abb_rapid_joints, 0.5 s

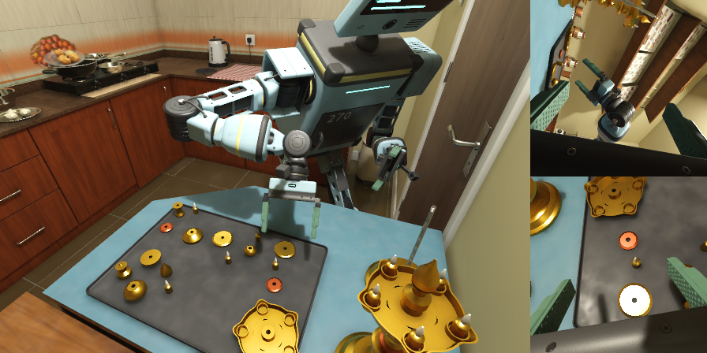R joints 95 82 -79 139 -143 85 95, 443 -410 104, 54 -35 -77, -55 -84 -1, 108. L joints 9 10 -31 130 -103 25 -154, 348 -37 122, 53 -82 21, 2 26 96, 110. Torso joints 379. Base. Camera 858 -633 578, -77 31 -56, 38 93 -1
T_ROB_R: MoveAbsJ [94.7,82.2,-79.2,138.7,-142.5,84.8,94.8], vmax, fine, tool0;
T_ROB_R: g_MoveTo 108.2;
T_ROB_L: MoveAbsJ [9.2,9.6,-31.1,130.2,-102.8,25.1,-153.9], vmax, fine, tool0;
T_ROB_L: g_MoveTo 110.0;
Set_torso [378.7];
Set_base [0.0,0.0,0.0];

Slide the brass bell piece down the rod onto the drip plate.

T_ROB_R: MoveAbsJ [92.8,101.5,-84.3,141.2,-143.9,77.0,101.3], vmax, fine, tool0;
T_ROB_L: MoveAbsJ [9.1,9.6,-31.2,130.2,-102.8,25.0,-153.9], vmax, fine, tool0;
Set_base [-0.1,0.0,0.0];
